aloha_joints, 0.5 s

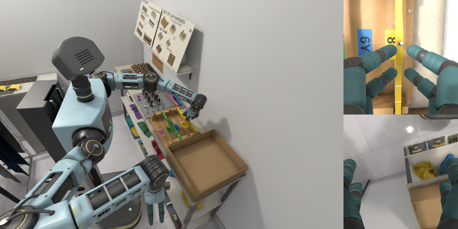R joints 47 118 -38 136 -68 85 116, 290 -376 214, 0 0 -100, 0 100 0, 112, tips 19 -66 131, 19 66 131, -19 66 131, -19 -66 131. L joints 90 4 -105 41 -98 96 54, 602 163 103, -2 41 -91, 96 27 10, 12, tips 19 15 130, 19 -13 130, -19 -13 130, -19 13 130. Torso joints 679. Base. Camera 260 -618 874, 20 71 -67, 98 -20 7
[1.567, 0.070, -1.828, 0.715, -1.705, 1.671, 0.941, 0.11, 0.019, 0.015, 0.130, 0.019, -0.013, 0.130, -0.019, -0.013, 0.130, -0.019, 0.013, 0.130, 0.813, 2.055, -0.657, 2.381, -1.191, 1.478, 2.033, 1.00, 0.019, -0.066, 0.131, 0.019, 0.066, 0.131, -0.019, 0.066, 0.131, -0.019, -0.066, 0.131, 0.679, 0.000, 0.000, 0.000]

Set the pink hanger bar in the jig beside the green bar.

[1.695, 0.512, -1.850, 1.359, -1.763, 1.673, 1.156, 0.15, 0.019, 0.016, 0.131, 0.019, -0.017, 0.131, -0.019, -0.016, 0.131, -0.019, 0.017, 0.131, 0.812, 2.055, -0.657, 2.380, -1.192, 1.478, 2.032, 1.00, 0.019, -0.066, 0.131, 0.019, 0.066, 0.131, -0.019, 0.066, 0.131, -0.019, -0.066, 0.131, 0.679, 0.000, 0.000, 0.000]
